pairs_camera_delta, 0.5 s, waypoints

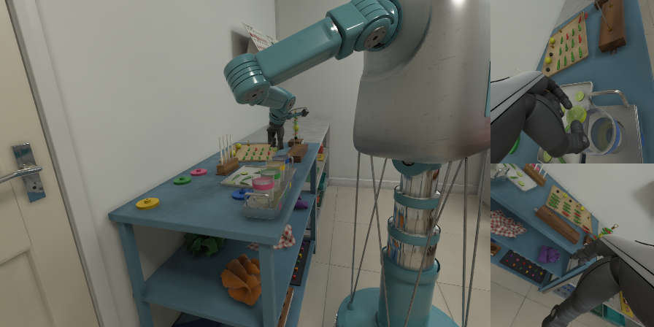R 658 -270 1207, 7 96 28, -86 -9 51, 96, tips 15 -12 123, 21 106 124, 4 106 125. L 123 -53 1040, 8 96 26, 31 22 -92, 13, tips 18 -27 106, 17 -67 107, 6 -44 73. Base. Camera 378, -7 -96 -28

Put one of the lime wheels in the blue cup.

R: position x=+0 y=-1 z=+0 rotation rx=+0.0 ry=+0.0 rz=+0.0 | L: position x=+15 y=+18 z=-13 rotation rx=+0.0 ry=+0.1 rz=-0.1 grip=-1 thumb thumb_x=+0 thumb_y=+0 thumb_z=+0 index index_x=+0 index_y=+1 index_z=+0 middle middle_x=+0 middle_y=+0 middle_z=+0 | base forward=+0 left=+0 turn_left=+0.0
